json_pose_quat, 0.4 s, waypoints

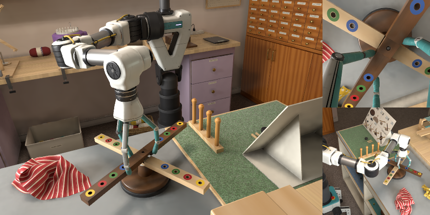R 640 -369 104, -1 0 -100, 84 53 -1, 80, tips 0 -9 200, 56 34 199, -56 33 200. Base. Camera 1261 -475 588, -85 28 -46, 34 94 -6
{"arm": {"position": [0.640, -0.369, 0.104], "rotation": [0.004, -0.482, -0.876, 0.005], "gripper": 0.080, "thumb": [0.000, -0.009, 0.200], "index": [0.056, 0.034, 0.199], "middle": [-0.056, 0.033, 0.200]}, "base": [0.000, 0.000, 0.000]}

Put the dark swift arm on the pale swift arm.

{"arm": {"position": [0.640, -0.369, 0.097], "gripper": 0.065, "thumb": [0.000, 0.003, 0.196], "index": [0.052, 0.026, 0.199], "middle": [-0.051, 0.024, 0.200]}}
